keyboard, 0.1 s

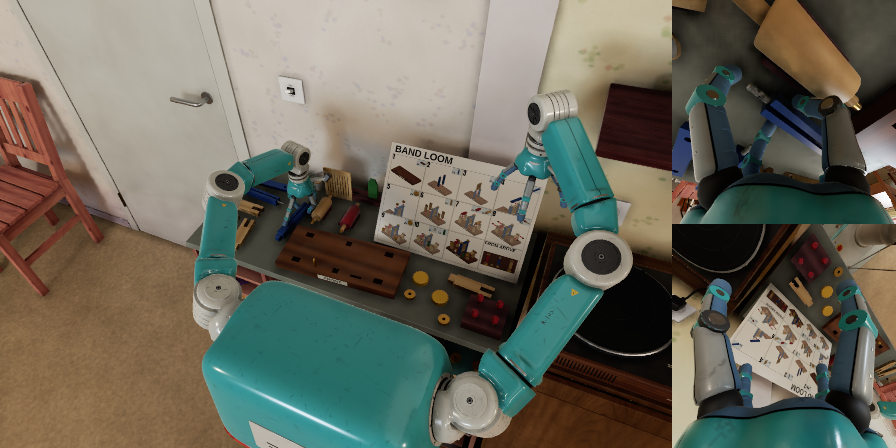R 357 764 792, 0 100 0, -89 0 45, 126, tips 0 -73 123, 72 0 123, 0 72 123, -72 0 123. L -193 1106 1144, -1 100 -2, 85 0 -53, 29, tips 0 21 124, 62 0 124, 0 -21 124, -98 0 107. Base. Camera 1125, -6 72 69, 100 8 0

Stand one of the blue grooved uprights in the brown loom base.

L> x7 thumb 0 -2 0 middle 0 2 0
